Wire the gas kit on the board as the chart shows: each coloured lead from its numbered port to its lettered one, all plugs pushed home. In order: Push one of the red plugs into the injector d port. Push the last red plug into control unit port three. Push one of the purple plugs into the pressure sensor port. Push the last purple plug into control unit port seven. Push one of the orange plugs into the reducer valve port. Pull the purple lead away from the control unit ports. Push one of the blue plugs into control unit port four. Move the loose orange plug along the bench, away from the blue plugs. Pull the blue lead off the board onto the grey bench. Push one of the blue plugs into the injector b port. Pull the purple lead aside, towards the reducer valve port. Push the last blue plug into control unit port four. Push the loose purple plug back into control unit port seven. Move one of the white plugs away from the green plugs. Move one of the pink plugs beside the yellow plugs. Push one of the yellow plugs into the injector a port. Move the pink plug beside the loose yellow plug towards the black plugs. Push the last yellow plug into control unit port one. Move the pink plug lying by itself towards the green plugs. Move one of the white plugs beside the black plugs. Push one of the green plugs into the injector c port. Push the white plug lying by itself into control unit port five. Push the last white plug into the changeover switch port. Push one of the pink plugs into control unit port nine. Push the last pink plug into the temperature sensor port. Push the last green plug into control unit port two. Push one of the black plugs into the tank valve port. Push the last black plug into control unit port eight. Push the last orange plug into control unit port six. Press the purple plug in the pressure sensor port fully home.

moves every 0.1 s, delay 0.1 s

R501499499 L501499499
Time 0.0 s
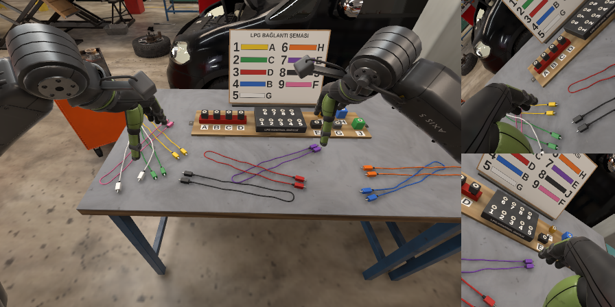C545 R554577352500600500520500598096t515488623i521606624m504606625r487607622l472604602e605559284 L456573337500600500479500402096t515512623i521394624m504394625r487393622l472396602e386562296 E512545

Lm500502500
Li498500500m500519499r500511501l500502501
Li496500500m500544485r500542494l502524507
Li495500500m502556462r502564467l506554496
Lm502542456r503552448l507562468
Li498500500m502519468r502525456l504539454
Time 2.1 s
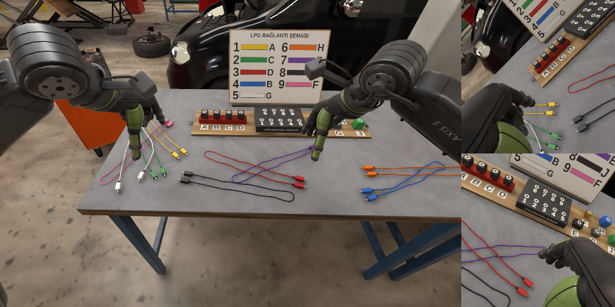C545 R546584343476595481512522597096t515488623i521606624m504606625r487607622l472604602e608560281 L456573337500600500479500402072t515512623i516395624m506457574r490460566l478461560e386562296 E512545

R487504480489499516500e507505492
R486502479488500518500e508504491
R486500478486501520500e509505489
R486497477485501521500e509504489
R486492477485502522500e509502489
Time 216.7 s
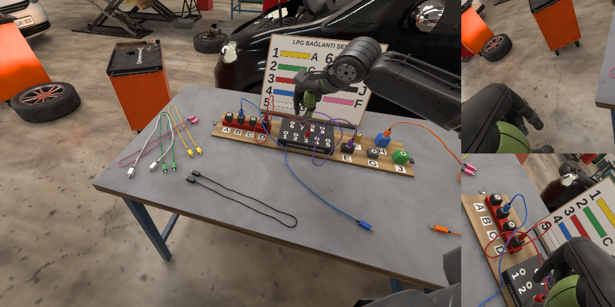C545 R552587377502600501475499597012t515528624i515566625m506543574r490540566l479539559e612551300 L371584315515599507545500411012t515472624i515435625m506456574r490460566l479461560e368569220 E484545

R520492486497509512500
R513495491498506509500
R506497496
hold
R500499499500500500500
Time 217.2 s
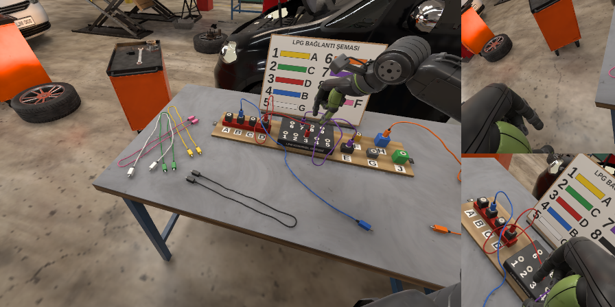C545 R561584371483598498488500599012t515528624i515566625m506543574r490540566l479539559e619551290 L371584315515599507545500411012t515472624i515435625m506456574r490460566l479461560e368569220 E484545

hold
hold
B501498493
B503495482
B505491468
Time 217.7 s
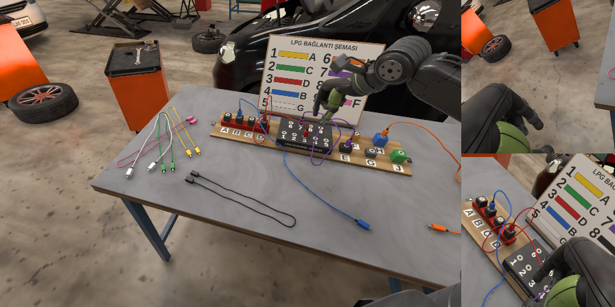C545 R561584371483598498488500599012t515528624i515566625m506543574r490540566l479539559e619551291 L371584315515599508545500411012t515472624i515435625m506456574r490460566l479461560e368569219 E484545

B506488457
B508484446
B509482437
B510480431
B510479427
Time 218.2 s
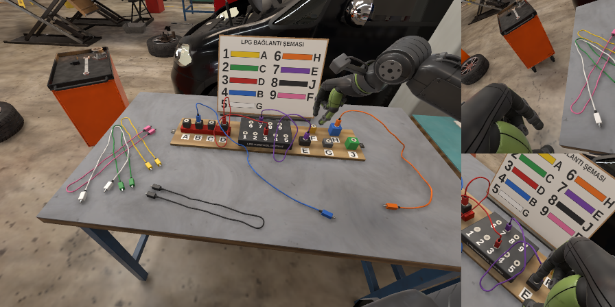C545 R561584371483598498489500599012t515528624i515566625m506543574r490540566l479539559e617551292 L371584315515599507545500411012t515472624i515435625m506456574r490460566l479461560e368569216 E484545

B510478425
B510479425
B510480428
B509481434
B509483442
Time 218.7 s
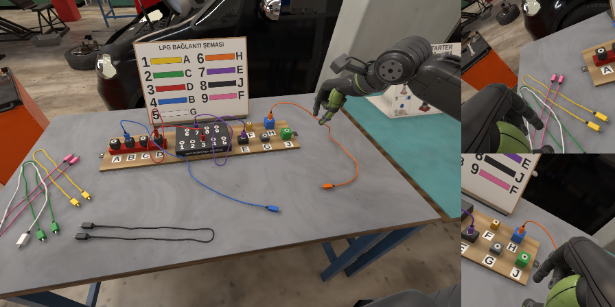C545 R561584371483598498488500599012t515528624i515566625m506543574r490540566l479539559e617551291 L371584315515599507545500411012t515472624i515435625m506456574r490460566l479461560e367569215 E484545

B507486452
B506489462
B504493474
B502497488
hold
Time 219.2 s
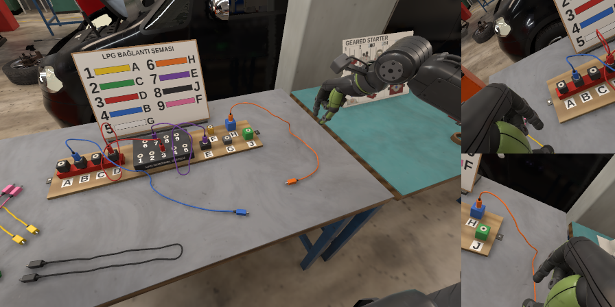C545 R561584371482598498488500599012t515528624i515566625m506543574r490540566l479539559e619551289 L371584315515599507545500411012t515472624i515435625m506456574r490460566l479461560e367569219 E484545

hold
hold
hold
hold
hold
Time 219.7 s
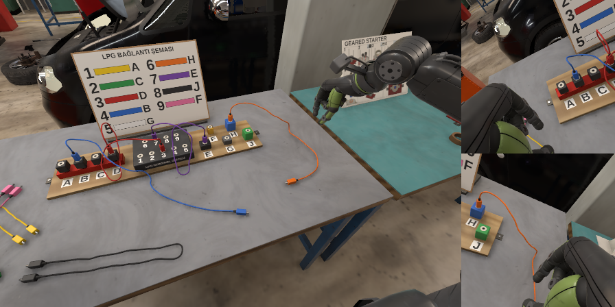C545 R561584371483598498488500599012t515528624i515566625m506543574r490540566l479539559e620551290 L371584315515599507545500411012t515472624i515435625m506456574r490460566l479461560e368569220 E484545

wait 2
E504500
E524500
E554500
E583500
E596500
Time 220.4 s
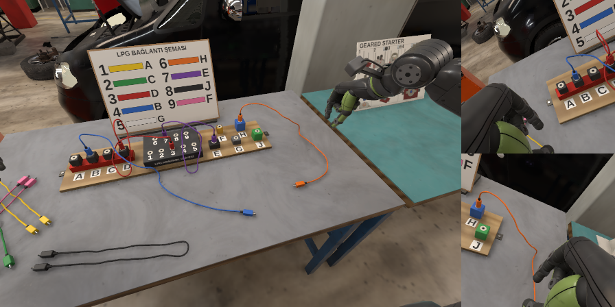C545 R573584365482598499497500600012t515528624i515566625m506543574r490540566l479539559e624551279 L379584326516599506537500407012t515472624i515435625m506456574r490460566l479461560e368569232 E489545

E586500
E558500
hold
hold
hold
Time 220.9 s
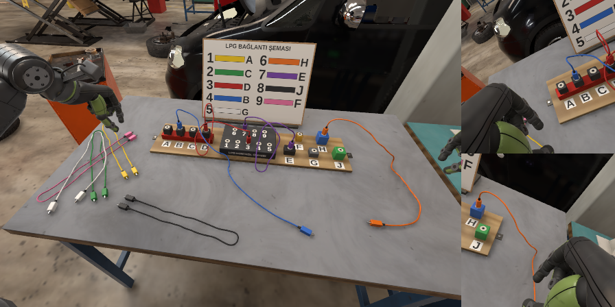C545 R619584327484598506536500593012t515528624i515566625m506543574r490540566l479539559e633551227 L425584365517599500498500400012t515472624i515435625m506456574r490460566l479461560e378569282 E511545

hold
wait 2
B500500501
B505497509
B513492525
B522487543
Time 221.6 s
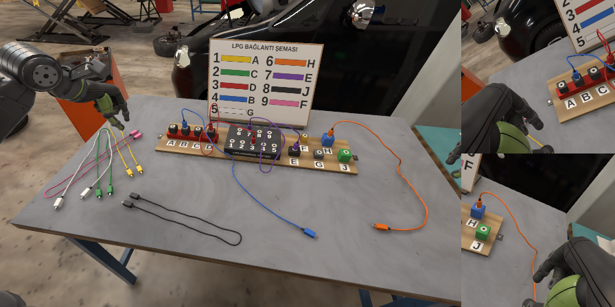C545 R620584325484598506537500593012t515528624i515566625m506543574r490540566l479539559e634551226 L427584366517599499497500400012t515472624i515435625m506456574r490460566l479461560e379569285 E512545

B527484554
B530483558
B528484553
B521488541
B511494523
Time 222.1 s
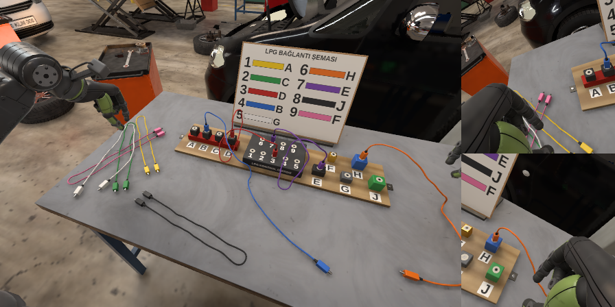C545 R620585325483598506537501593012t515528624i515566625m506543574r490540566l479539559e633551225 L427584366517599499497500400012t515472624i515435625m506456574r490460566l479461560e378569283 E512545

hold
hold
hold
hold
hold
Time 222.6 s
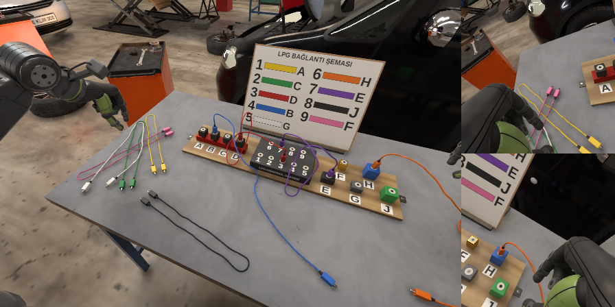C545 R620583325484598507537500593012t515528624i515566625m506543574r490540566l479539559e634551225 L427584365517599500497500400012t515472624i515435625m506456574r490460566l479461560e379569284 E512545

hold
hold
hold
hold
hold
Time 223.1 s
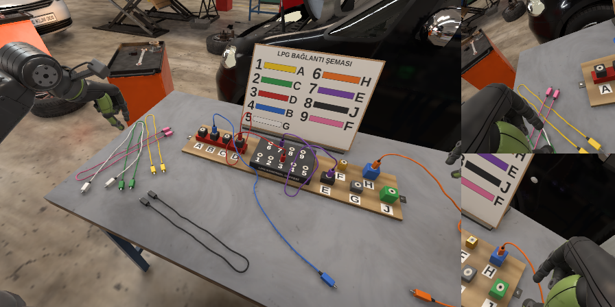C545 R620584325484598506537500593012t515528624i515566625m506543574r490540566l479539559e633551225 L427584365517599499497500400012t515472624i515435625m506456574r490460566l479461560e379569284 E512545

R493502501
R484505503499501499500
R470509504499503498500
R458512506499503497500
R451514507499503497500
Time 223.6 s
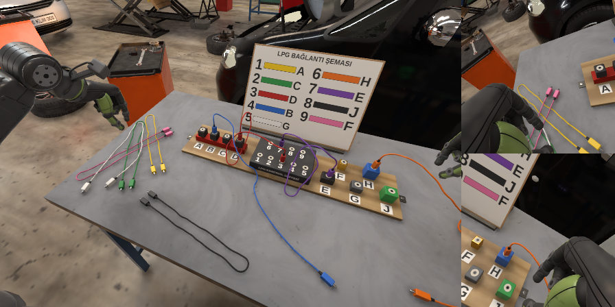C545 R613587326485599506539501592012t515528624i515566625m506543574r490540566l479539559e633551228 L427584366517599499497500400012t515472624i515435625m506456574r490460566l479461560e379569284 E512545

R449515508499503497500
R449516508499503498500
R449516508499503498500e488503544
R450516508499503497500e485502546
R450515508499503497500
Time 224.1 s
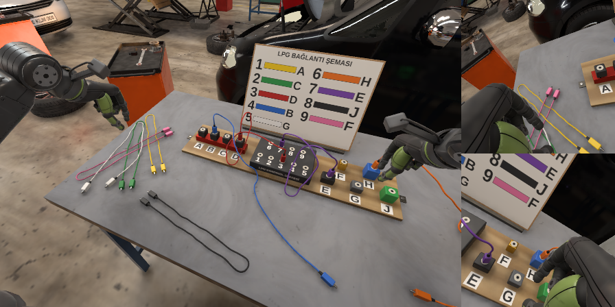C545 R586595331490599504544500590012t515528624i515566625m506543574r490540566l479539559e630554247 L427584366517599499497500400012t515472624i515435625m506456574r490460566l479461560e379569284 E512545

R449515507498503498500
R449516507498503498500
R450516508499503498500
R452516508499503498500
R459515506499503497500e464508536
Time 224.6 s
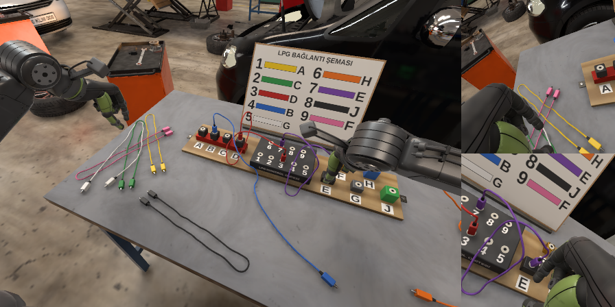C545 R559604335496600502549500587012t515528624i515566625m506543574r490540566l479539559e616558273 L427583365517599499497500400012t515472624i515435625m506456574r490460566l479461560e379569284 E512545

R467516504499503497500e468507528
R481520502499503498500e480508516
R493524500
R500520499
R501514499
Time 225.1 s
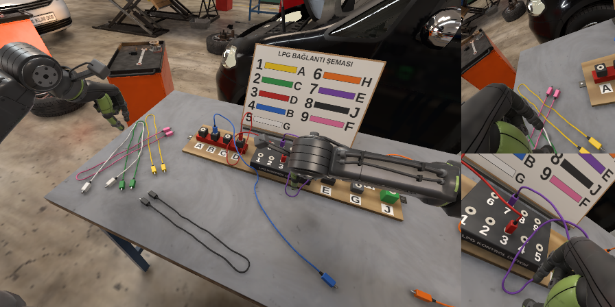C545 R545615338500600500554500584012t515528624i515566625m506543574r490540566l479539559e602563286 L427584365517599499497500400012t515472624i515435625m506456574r490460566l479461560e380569283 E512545

R501507499500500500500
hold
hold
hold
hold
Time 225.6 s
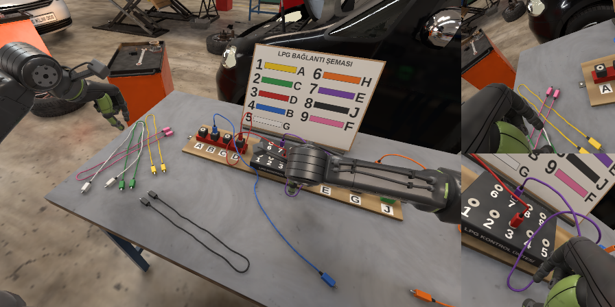C545 R545620338500600500554500584012t515528624i515566625m506543574r490540566l479539559e602566286 L427584365517599499497500400012t515472624i515435625m506456574r490460566l479461560e379569283 E512545

hold
hold
R501498500
hold
R501499499
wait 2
R501500499500493498500
R501501499500485496500
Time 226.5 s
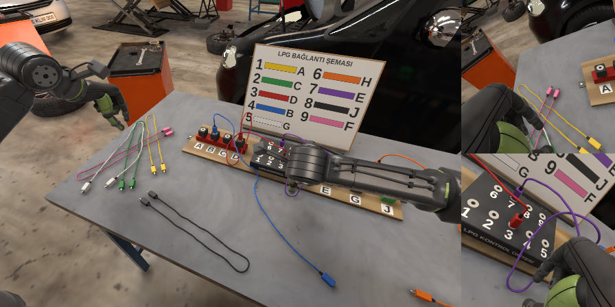C545 R545619338500600500554500584012t515528624i515566625m506543574r490540566l479539559e602566285 L427584365517599499497500400012t515472624i515435625m506456574r490460566l479461560e379569283 E512545

R502501499501482495500
R502501498501482494500
R502501499501483494500e507492496
R501501499501483495500
R502501499501482495500
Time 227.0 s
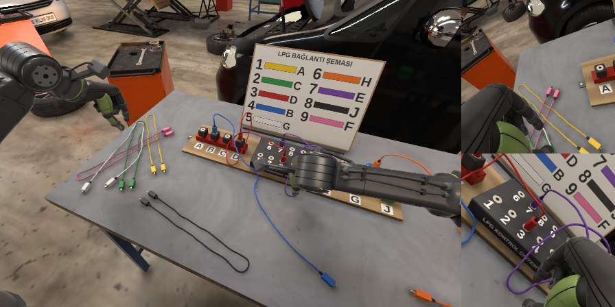C545 R545620338510600502525496597012t515528624i515566625m506543574r490540566l479539559e605563283 L427584365517599499497500400012t515472624i515435625m506456574r490460566l479461560e379569283 E512545

R502501499501482495500
R502501499501483495500
R501501499501483495500
R502501499501482495500
R502501498501482495500
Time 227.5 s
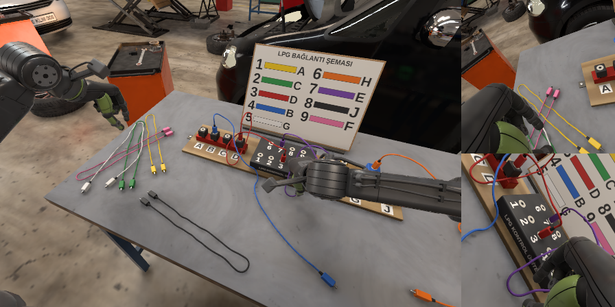C545 R546621339518598508492493599012t515528624i515566625m506543574r490540566l479539559e610561280 L427584365517599499497500400012t515472624i515435625m506456574r490460566l479461560e379569283 E512545

R502501498501483495500e507492494
R502501499501483495500
R502501499500482495500
R502502498500482495500
R502501499501483495500
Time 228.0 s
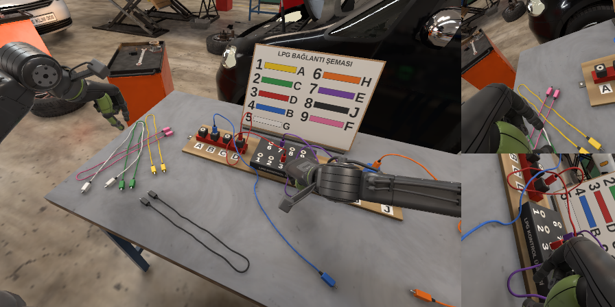C545 R547623339524596516458495591012t515528624i515566625m506543574r490540566l479539559e613558276 L427584365517599499497500400012t515472624i515435625m506456574r490460566l479461560e379569283 E512545

R503501499501483495500
R503501498501482495500
R502503498501484495500
R503508501500490497500e501495500
R505514503
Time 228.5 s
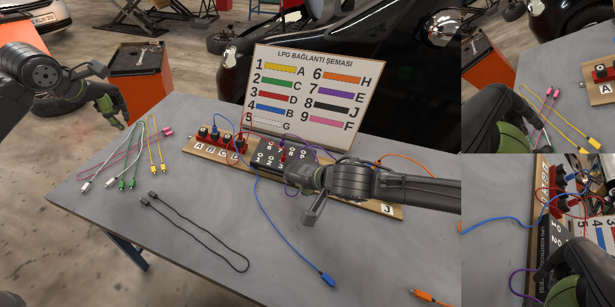C545 R548624339526593526431499572012t515528624i515566625m506543574r490540566l479539559e616555273 L427584365517599499497500400012t515472624i515435625m506456574r490460566l479461560e379569283 E512545

R506515504
R505515504
R504513503
R503510501
R503506501501500500500
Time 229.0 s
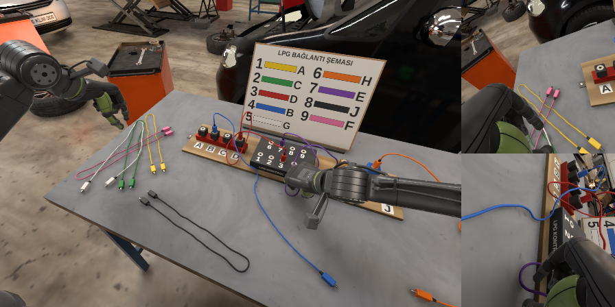C545 R550631341526593526429501570012t515528624i515566625m506543574r490540566l479539559e615557274 L427583365517599499497500400012t515472624i515435625m506456574r490460566l479461560e379569284 E512545

R502504500
hold
hold
Rt500505500i500497500
hold
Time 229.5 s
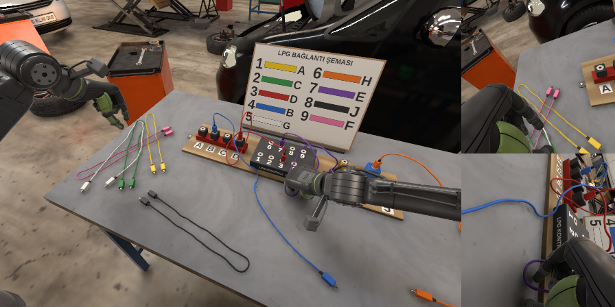C545 R551634342526593527429500570012t515528624i515566625m506543574r490540566l479539559e615559274 L427583365517599499497500400012t515472624i515435625m506456574r490460566l479461560e379569284 E512545

Ri500496500
Rt500504500i500496500
Rt500504500i500496500
Rt500504500i500496500
Rt500504500i500496500
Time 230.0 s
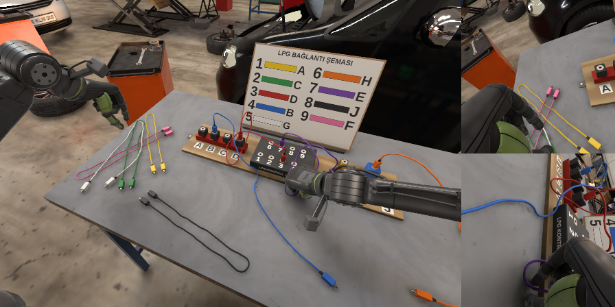C545 R551634342526593527429500570002t515535624i516560625m506543574r490540566l479539559e615559274 L427583365517599499497500400012t515472624i515435625m506456574r490460566l479461560e379569284 E512545

Rt500504500i501496500
Rt500504500i501496500
Rt500504500i501496500
Rt500504500i500496500
Rt500505500i500496500
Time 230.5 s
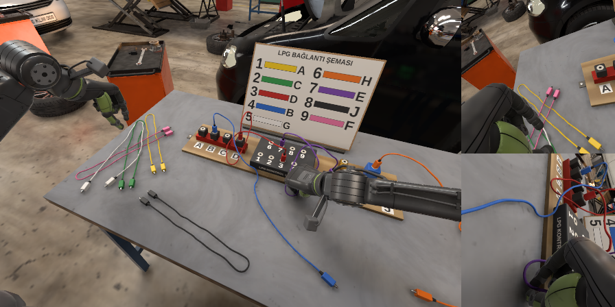C545 R551633342526593527429500570000t515540625i517555626m506543574r490540566l479539559e615559274 L427583365517599499497500400012t515472624i515435625m506456574r490460566l479461560e379569284 E512545

Rt500506500i501495500
Ri501494499
Rt500507499i501492498
Rt501515495i502484494m500500499r500500499
Rt503527489i505473488m500500497r500500497l500500497
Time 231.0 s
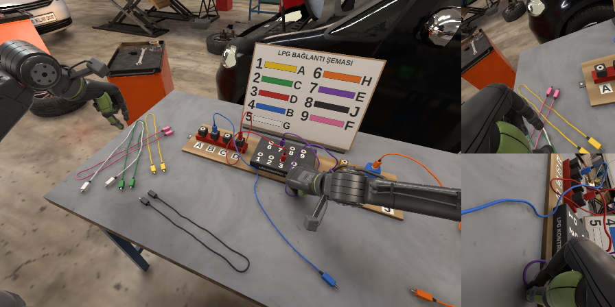C545 R551633342526593527429500570000t515541626i516554626m506543574r490540566l479539559e615559274 L427583365517599499497500400012t515472624i515435625m506456574r490460566l479461560e379569284 E512545

Rt504536483i507465481l501500497
Rm500500497r500500497
Rm500500497r500500497l501501498
Rm500500497l500500498
Rm500500497r500500497l500500498
Rm500500497r500500497l500500498
R501498499m500500497l500501498
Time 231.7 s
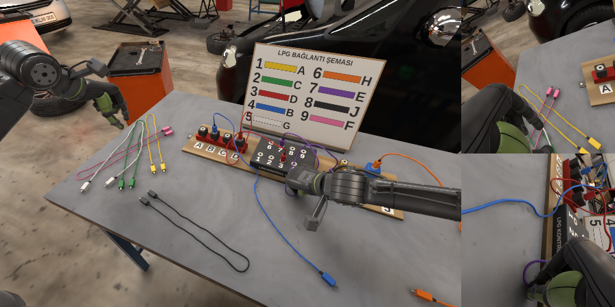C545 R551633342526593527429500570000t515543625i517553626m506543568r490540560l479540555e615559274 L427583365517599499497500400012t515472624i515435625m506456574r490460566l479461560e379569284 E512545

R501491499m500500497r500501498l500501498
R501483499m500500497l500501498
R500480499m500501498r500501498
R501480499m500501498r499501499l500501499
R501480499m500501499e501484500
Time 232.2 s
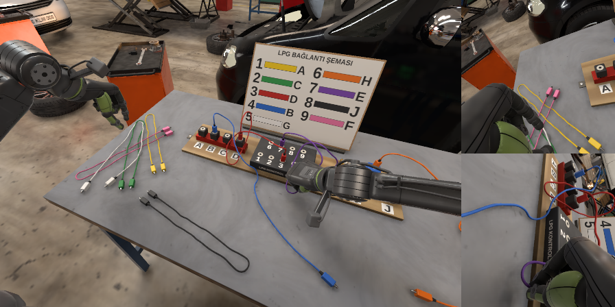C545 R551628342526593527429500570000t515543625i517553626m506544564r490541557l478541552e616555273 L427583365517599499497500400012t515472624i515435625m506456574r490460566l479461560e379569284 E512545

R501481499r499502499
R500488499
hold
hold
R502490500500501500500
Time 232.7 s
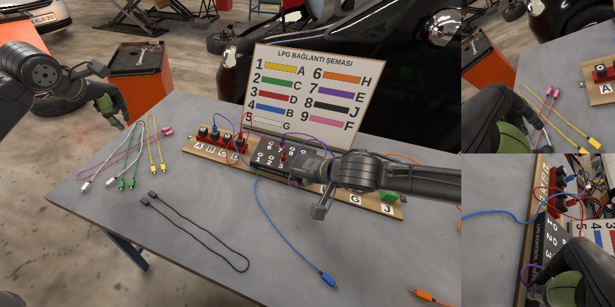C545 R551621342526593527429500570000t515543625i517553626m506545563r490543556l478542551e616551273 L427584365517599499497500400012t515472624i515435625m506456574r490460566l479461560e379569284 E512545

R504481501501502500500
R505472501501503499500
R505467501501504499500
R506462502501505499500
R507459502501506498500
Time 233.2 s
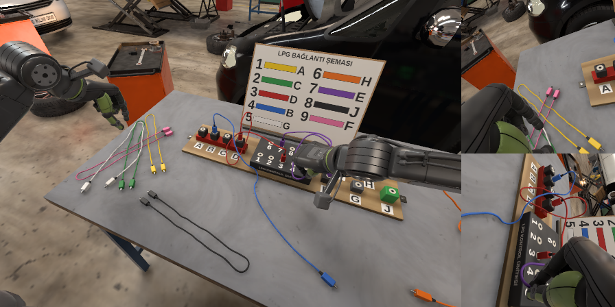C545 R553611343528592527432500573000t515543625i517553626m506545563r490543556l478542551e617545271 L427584365517599499497500400012t515472624i515435625m506456574r490460566l479461560e379569284 E512545

R509459504501506498500e498476497
R510461508501506498500e497477498
R513465514502506498500e495481500
R516469519502506497500e495487502
R520472523502507497500e493488504
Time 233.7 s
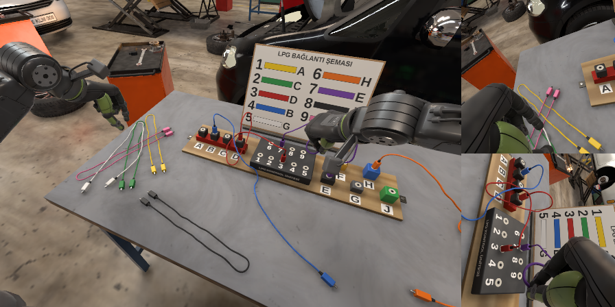C545 R558590347534590526441500580000t515543625i517553626m506545563r490543556l478542551e616534270 L427584365517599499497500400012t515472624i515435625m506456574r490460566l479461560e379569284 E512545

R521474526502507497500
R523478526502507497500
R525482525502507497500
R530489521502508498500
R533495517501508499500
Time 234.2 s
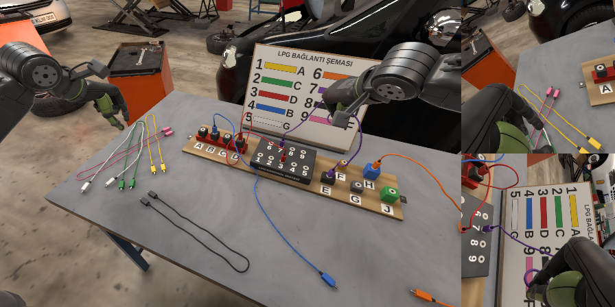C545 R570577361542588523452501588000t515543625i517553626m506545563r490543556l478542551e612529272 L427584365517599499497500400012t515472624i515435625m506456574r490460566l479461560e379569283 E512545

R537502513501508499500
R539507510501507499500
R540511507500507500500e505505496
R540514505500507501500
R539516503500506502500
